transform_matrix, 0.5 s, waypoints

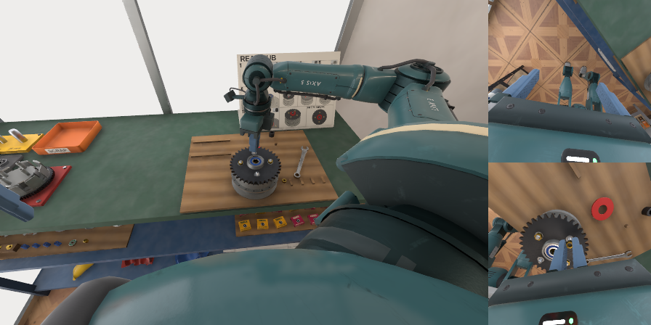R 398 -327 127, 0 0 -100, 50 -86 0, 12. L 377 177 261, 0 0 -100, 0 -100 0, 110. Base. Head -38 47. Camera 92 -49 490, 54 -42 -73, -61 -79 0
right matrix: 0.863 0.505 0.002 0.398 0.505 -0.863 0.001 -0.327 0.002 0.000 -1.000 0.127; gripper: 0.012
left matrix: 1.000 0.002 0.000 0.377 0.002 -1.000 0.000 0.177 0.000 0.000 -1.000 0.261; gripper: 0.110
base: 0.000 0.000 0.000
head: -0.662 0.814

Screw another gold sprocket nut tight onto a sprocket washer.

right matrix: 0.863 0.505 0.001 0.398 0.505 -0.863 0.001 -0.327 0.002 0.000 -1.000 0.116; gripper: 0.000
head: -0.659 0.813
